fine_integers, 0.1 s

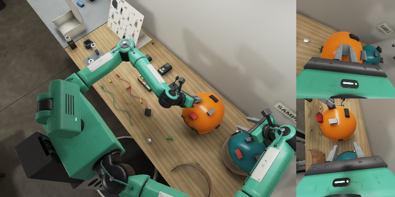R 647 -411 330, 4 65 -76, 100 -1 5, 51. L 604 -164 277, 75 -26 -61, 0 -92 39, 20. Base. Camera 202 -427 1205, 20 42 -89, 78 -62 -12
64696,-41070,33013,-18237,-18378,-7196,5097,60388,-16384,27712,25245,2273,11380,1983,0,0,0

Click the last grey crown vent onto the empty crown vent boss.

64812,-41143,33080,-18243,-18372,-7200,5097,60826,-16799,26553,25329,2261,11257,0,-3,7,-5
